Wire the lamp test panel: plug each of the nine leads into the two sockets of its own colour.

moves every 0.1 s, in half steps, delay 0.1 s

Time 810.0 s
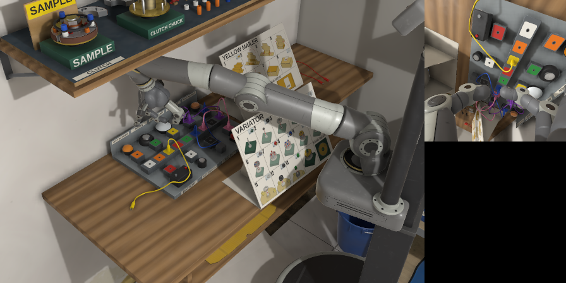C539 R458764608534593510415526546016t500479658i530625657m500518660r470625657e528713575

hold
hold
hold
hold
R496508490500500504500t500497500m500503500
R494520480498500508500
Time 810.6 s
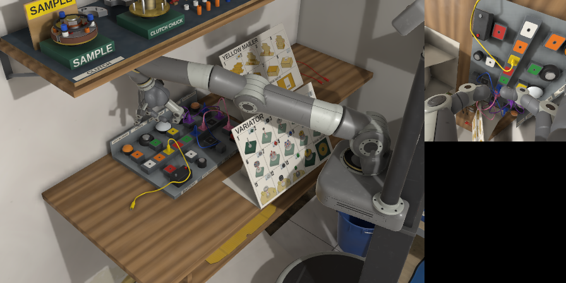C539 R458764608535593510415527546016t500479658i530625657m500518660r470625657e529711574

R502542468492498504500
R508558464482496498500
R496542454474502508500
R482512442470508522500
R478494434468514530500
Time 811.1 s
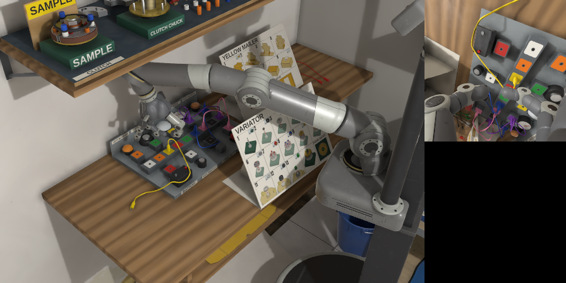C539 R457775597529595495414529542021t500477657i530625657m500521660r470625657e532701571

R476500428466520530500
R480514426464522526500e534442500
R486522424462524524500
R486528428464524526500
R484534434466522528500
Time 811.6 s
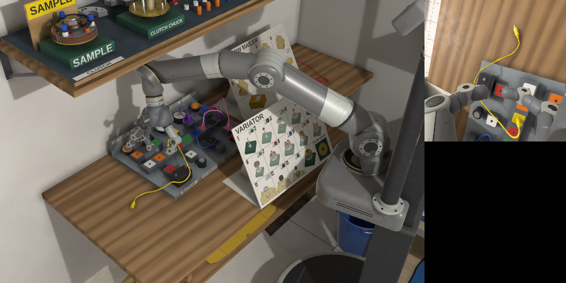C539 R452778576502592461417523550021t500477657i530625657m500521660r470625657e541686572

R482536438468518532500
R476540446470514536500
R470542458476508544500
R462548474482502550500
R452552498492492556500
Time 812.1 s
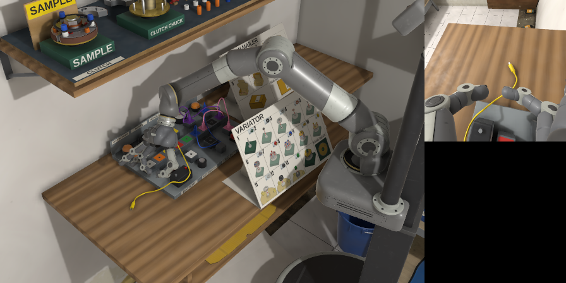C539 R444789560468573439417509554021t500477657i530625657m500521660r470625657e545684581

R448558516500486556500
R456558508498490540500e480568554
R470550494492498520500
R486528490494500508500
R496508498
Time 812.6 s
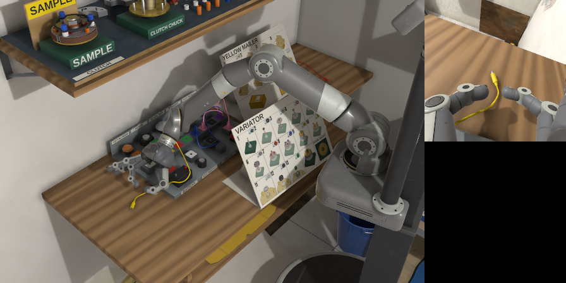C539 R433802560451556433414483548021t500477657i530625657m500521660r470625657e540698593

hold
R500500502
R498502498
R492510490
R484518480
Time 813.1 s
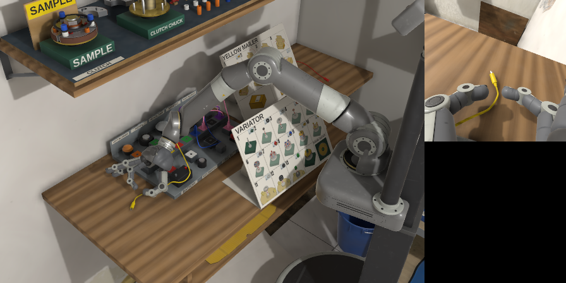C539 R433803560451555433414482548021t500477657i530625657m500521660r470625657e540700593

R482522478500500502500
R482522480
R482520480
R482520478
R486516482
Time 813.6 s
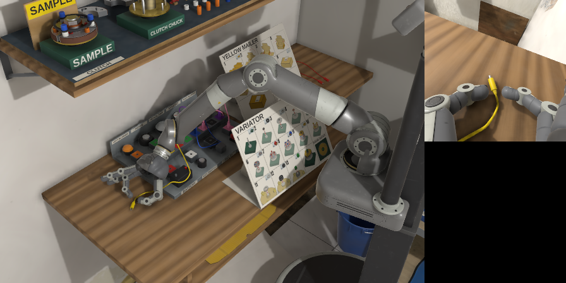C539 R427809553450555433414482548021t500477657i530625657m500521660r470625657e535707591

R492510492
R496512496t500499501
hold
R498510496502500502500
hold
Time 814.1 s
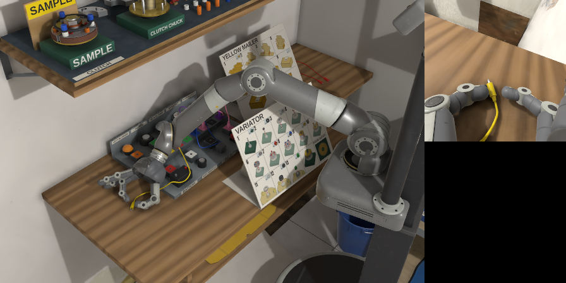C539 R426810552451555432414483548021t500477657i530625657m500521660r470625657e534708589

Rt500504501m500496500
Rt500505501m500495500
Rm500495500
Rt500504501m500495500
Rt500504500m500495500
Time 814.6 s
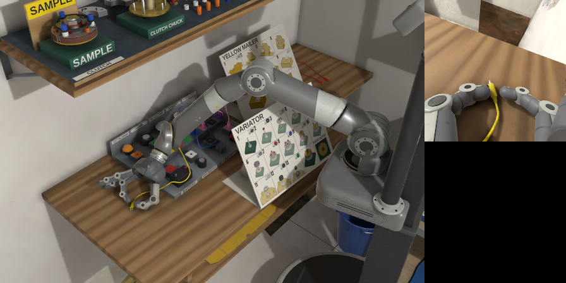C539 R426810551451555432414483548014t500480658i530625657m500517660r470625657e534708589

Rm500495500
R498510504t500504500m500495500
Rt500504500m500495500
Rt500505500m500495500
Rt500502498i500499501m500495497r500499501
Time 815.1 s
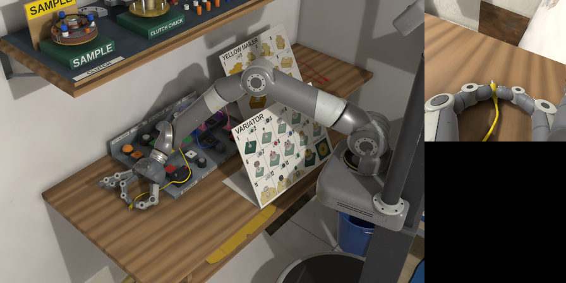C539 R426810551451555432414483548005t500483658i530625657m500511661r470625657e534708589

Rt500508495i500494505m500487491r500494505
Rt500513491i500493506m500479485r500493506
Rt500514490i500493506m500478484r500492506
R500504504t500516490i500492506m500477484r500492506
R500498504i500492506r500492506
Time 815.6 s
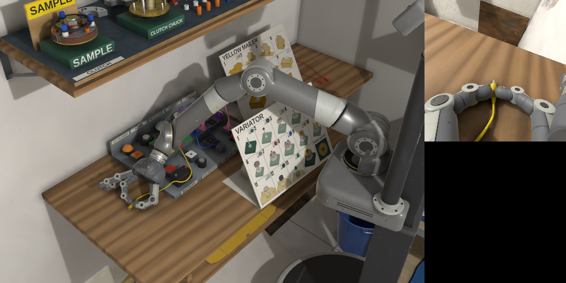C539 R426810551451555433414483548004t500483658i530618663m500510660r470617663e534708589

R500490502i500492506r500492505
R502480500t500515491i500492505m500479486r500492505
R502472498t500513492i500492505m500481488r500492505
R500472498t500510494i500492505m500486492r500492505
R500482500t500508495i500492505m500488494r500492505
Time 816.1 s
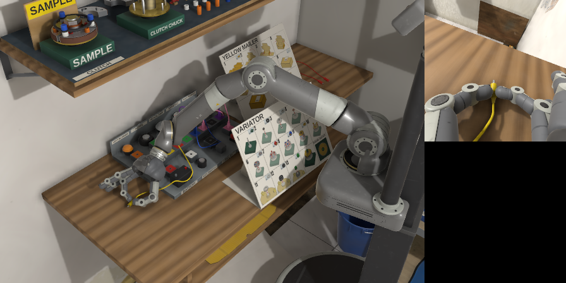C539 R426805551450555433415481548004t500483659i530606671m500510660r470606670e536704589

Rr500491504
Ri500497501r500493503
hold
R500496502t500509495m500487493r500498501
R502484508510500496500t500509494i500497501m500486492
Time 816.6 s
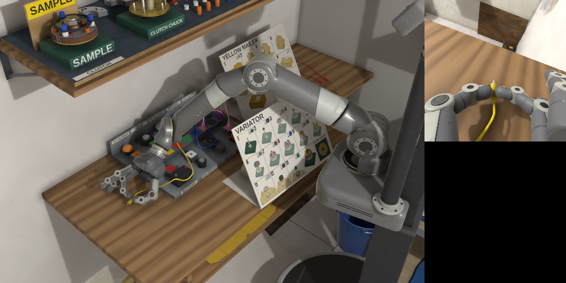C539 R426804551450555433414481548004t500483659i530599675m500510661r470596675e536703589

R506468518520502490500t500510494i500496502
R510448524528502484500i500496502m500485491
R512438534536502482500t500512492m500482489
R508434542540496482500t500514491m500480487
R504438550538488482500t500516490m500477485
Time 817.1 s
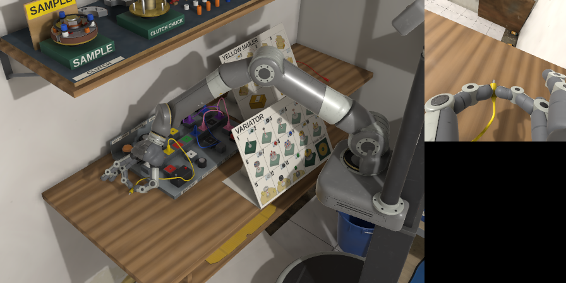C539 R428794557456572446413480546004t500483659i530595676m500510661r470595676e539690578

R500446558538480484500t500517488m500475482
R498450562538472486500t500519487m500473480
R496454560536468486500
R496462562536468486500
R494472566538466490500
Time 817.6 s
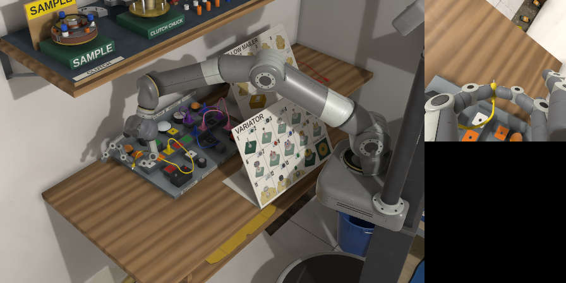C539 R428779575477593471403481516003t500483659i530595676m500510661r470595676e536693569

R496476568540464496500
R496482570542462502500
R496486572544460506500
R496490572544460510500
R498492574544460510500t500520487m500472480
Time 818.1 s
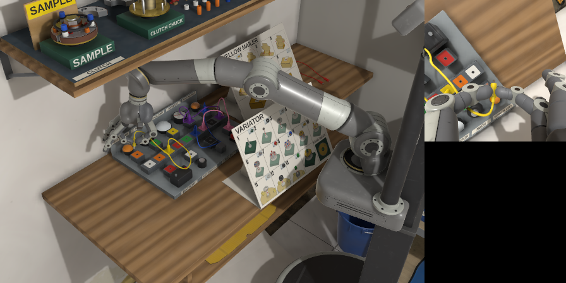C539 R427774593482598499404482478003t500483659i530595676m500510661r470595676e534695567

R502494574544460510500e520462478
R504498574542462510500
R510500574538466510500
R514502574532472510500
R522506574526476510500
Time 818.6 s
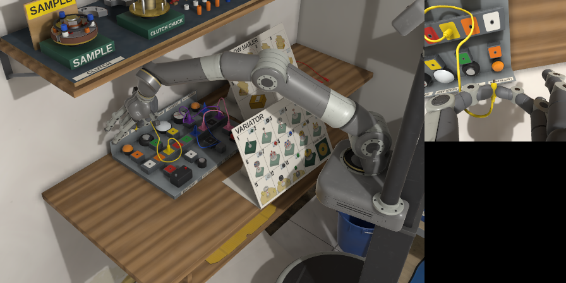C539 R427772614468591527421490440003t500484660i530595676m500510661r470595676e540685564

R530510570522480508500
R538514564518484508500
R544518560514486506500t500517489i500498501m500475484r500498501
R550524554508488504500t500514491i500496502m500480488r500495502
R552528548504492502500t500511493i500496501m500484491
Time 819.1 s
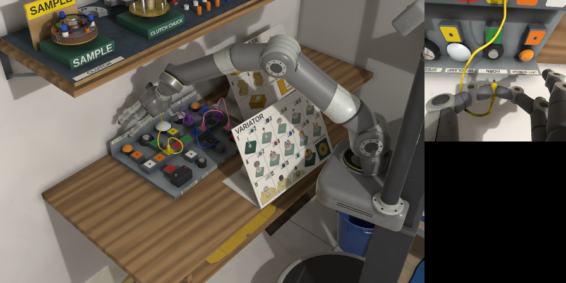C539 R437776635454581537435498424003t500483660i530594677m500510661r470594676e549676571

R546524536502494502500i500498500r500499501
R538520526500494502500i500501499r500502499
R522510516
hold
hold
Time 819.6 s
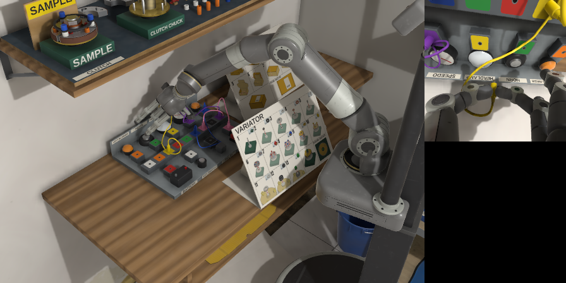C539 R446781643451580535439497421003t500483660i530592677m500510661r470593677e553673578

hold
hold
R494496486500502498500i500502499r500501500
R484490468500504498500
R476484448500506498500t500512493m500483490
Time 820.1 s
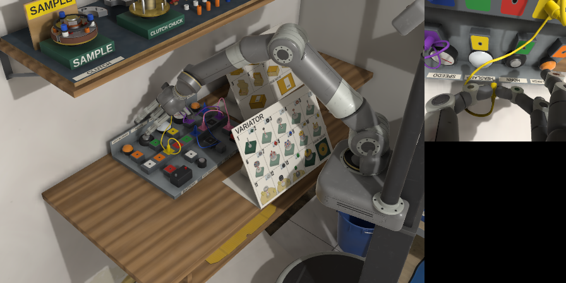C539 R445781640452580535438498421003t500483660i530593677m500510661r470594676e552673575

R472480438500508496500t500511493m500484491
R470478436500508496500
R472478434500508496500
R482478432498508496500
R492480430496510496500e498500446
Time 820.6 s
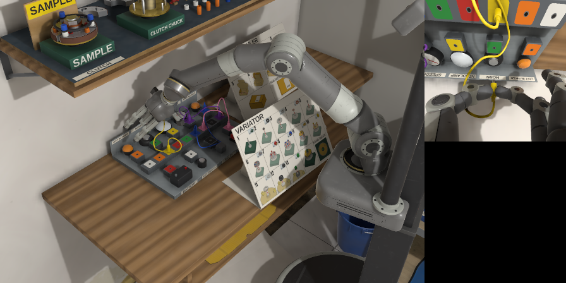C539 R439776625456582538434499425003t500483660i530594676m500510662r470594677e549674562

R506482430492514494500e502498450
R518486432488518492500
R530488438486522490500t500513492m500482488
R542490446484522490500t500515491m500479486
R552494454486518490500t500516489m500477484
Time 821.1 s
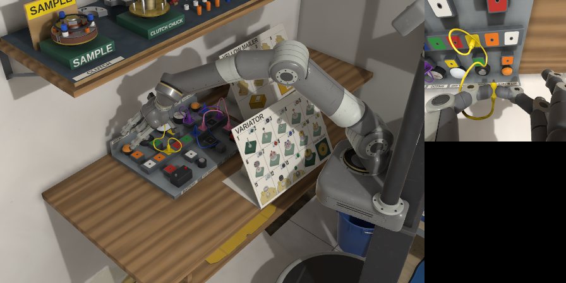C539 R442771606467587536423498436003t500483660i530594676m500510662r470594677e551673550

R562494468486512490500t500518488m500474482
R568496486488500490500t500520487m500472480
R572498506488492492500t500520486m500471478
R570502524490486492500
R566502538492482494500
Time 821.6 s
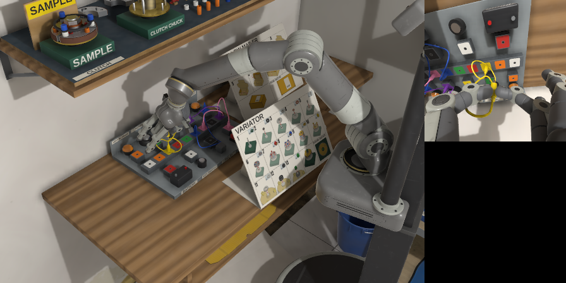C539 R459770599477593527419497441003t500484660i530594676m500510661r470594677e560664551

R558500548498480500500
R548498556504478506500
R536498564510478510500
R522500568514480514500
R510502560514482514500
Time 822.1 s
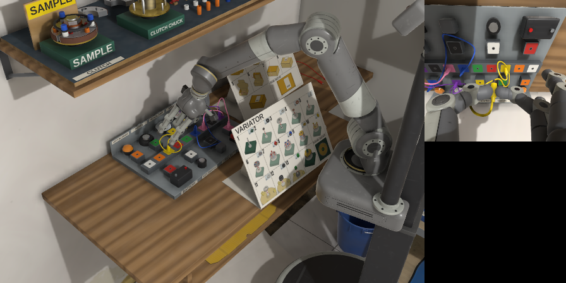C539 R473770613469592523433496426003t500484660i530594676m500510661r470594677e572656561

R504502550512486512500
R500502528506492508500t500517488i500498501m500475483r500499500
Rt500514491i500495502m500480487r500495502
Rt500511493i500496502m500484491r500496501
Ri500499501r500499500
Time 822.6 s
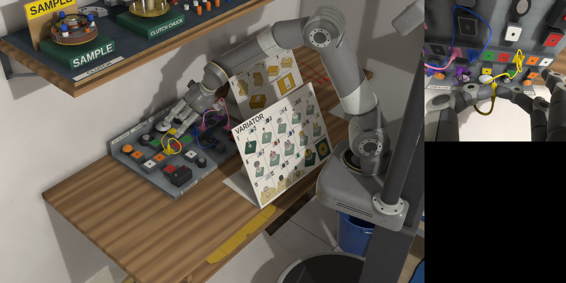C539 R474770624458587526441496419003t500484660i530593677m500510662r470593677e575655567

Ri500502499m500484490r500502499
hold
R500500498
R492500484496506498500
R484500466492514494500e478508470
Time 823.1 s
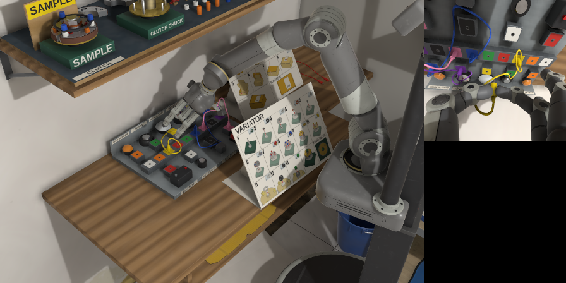C539 R474770623459587526441496420003t500484660i530593677m500510662r470592677e575655566

R476500446488524490500i500501500r500502500
R470500434486528490500
R470500432486530490500t500512492i500501500m500483489
R468500430484532488500t500514491m500480487
R468502428482532488500t500516490m500477485
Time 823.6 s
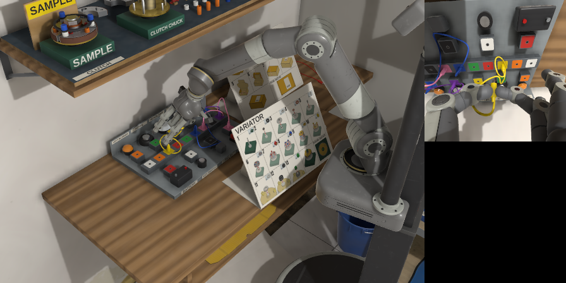C539 R467771607473593523422493437003t500484660i530594676m500510662r470595677e565660555

R468504428482532490500t500517489m500475483
R468502430482532494500t500519487m500473480
R468502430482534496500t500520486m500470478
R468502430480534496500
R468504432480534496500
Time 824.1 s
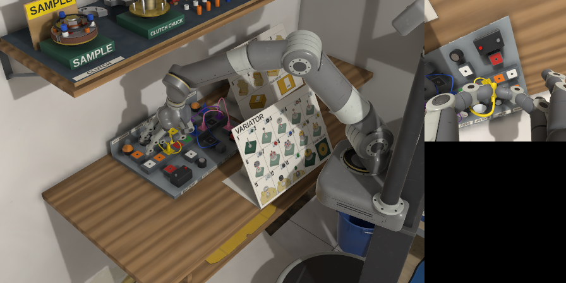C539 R460771588485598515407492464003t500484660i530594676m500510662r470595677e557667550

R470506432480534496500m500471478
R470508430480532496500e470530482
R470510430480530498500
R470512434478530502500
R472516436476528504500
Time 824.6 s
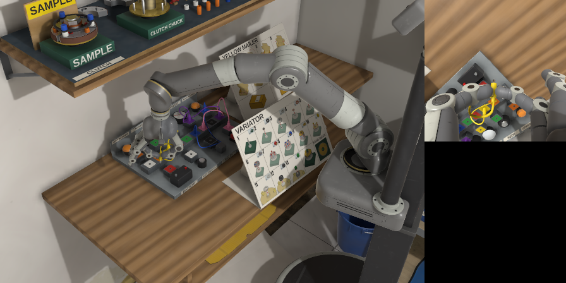C539 R451773568492600500400492497003t500484660i530594676m500510662r470595677e549675546

R474520438476526506500
R476518444480522506500
R482514458484516504500
R490508478490508502500t500519487m500472480
R498502494t500517489i500499500m500476484r500499500
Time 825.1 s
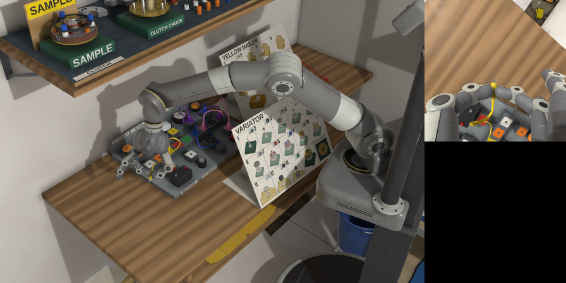C539 R444778551487598482403491522003t500484660i530594676m500510662r470595677e545679546

Rt500514491i500497501m500481488r500498500
R502498500500500502500t500511492i500498501m500484490
hold
R500500502i500501500r500501500
hold
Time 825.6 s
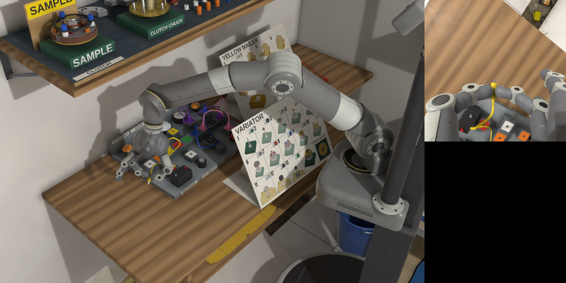C539 R444778551486597482403490523003t500483660i530592677m500510662r470592677e546678546

hold
hold
R514496510502500498500
R528496524506502496500i500501499r500501499
R542494534508502494500
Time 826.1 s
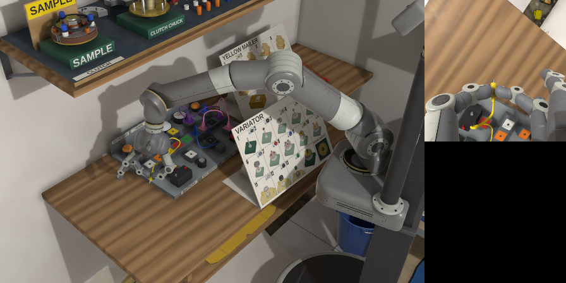C539 R446778553487598483403491523003t500483660i530593677m500510662r470594677e546678546

R550492540510502492500
R554492544512504492500t500512492m500483489
R554492546512504492500t500514491m500480487
R552492548512502492500t500516490m500478485e524480492
R550492550512498492500t500518489m500475483
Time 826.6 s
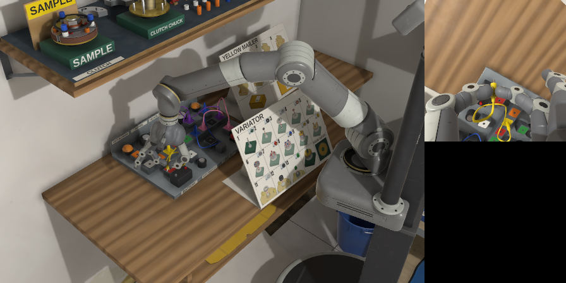C539 R460776565492599493403494525003t500483660i530594676m500510662r470595676e553671545

R548492550514494494500t500519487m500473480
R548492552516488496500t500521486m500471478
R546490554518482498500t500519487m500472480r500499501
R542490554520480498500t500518488i500499501m500475482
R540492556520480498500t500518487m500474481
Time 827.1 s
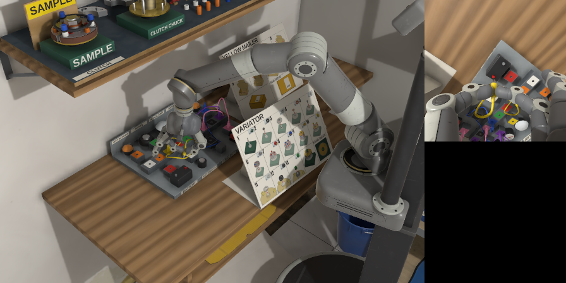C539 R473774580495600507401494514003t500484660i530594676m500510662r470595676e561664545

R538492558518478498500t500520486m500472479
R534492560518476498500t500517488m500476483r500499500
R532494564516476498500m500476484
R526494566514472500500t500518487m500474481
R522494568510468502500t500520486i500501499m500472479r500501500e520486520
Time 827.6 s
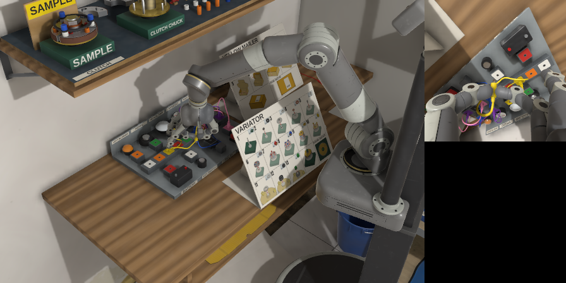C539 R483772599491597523401494486003t500484660i530593677m500510662r470593677e569658549

R518496570508466502500t500521485m500471478
R512498570508464502500
R502496572508464502500
R496498570510464504500
R484498568514466508500
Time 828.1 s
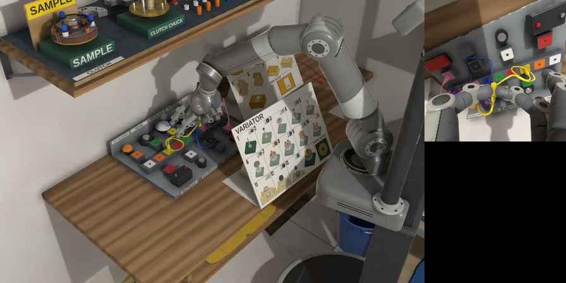C539 R485771617482595525410494456003t500484660i530594676m500510662r470594677e572656556

R474498564518470512500
R464500558520472516500
R458502550520472516500
R458506542518478514500
R464508532514484510500
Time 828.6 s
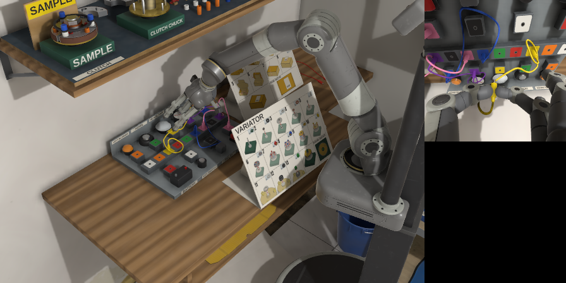C539 R474771634462586533428495430003t500484660i530594676m500510662r470594677e570658566

R480504516506490506500
hold
Rt500519486m500473480
Rt500516489i500497501m500477485r500497501
Rt500513491i500495502m500482489r500496501
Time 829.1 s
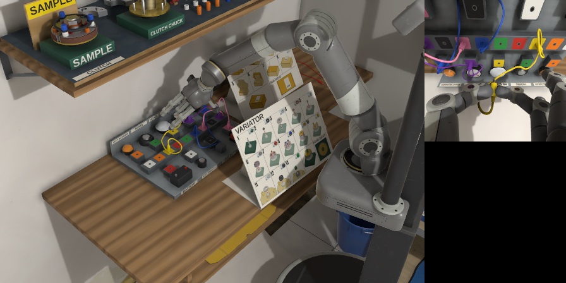C539 R472772636458584534432495427003t500484660i530594676m500510662r470594677e570658568

Rt500512492i500497501m500484490r500497501
R494504504502492502500i500500501r500501500e498504508
R482512510502476502500i500502499r500503499e498508532
R476518516502468502500e502510558
R474516520504464504500i500502499m500483490e508512572
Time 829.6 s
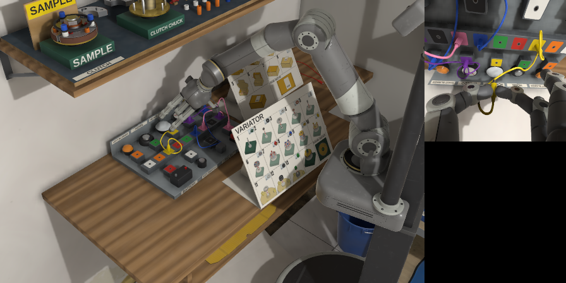C539 R469774638454584530441496420003t500484660i530592677m500510662r470593677e569659571

R474516518504466504500t500514490m500480487r500501499e510516576
R472522516502470504500t500516489m500478485r500501499e508524578
R474528516500478504500t500517488m500475483e498526564
R478534514t500519487m500473481e486526540
R482538508500500502500e478526524
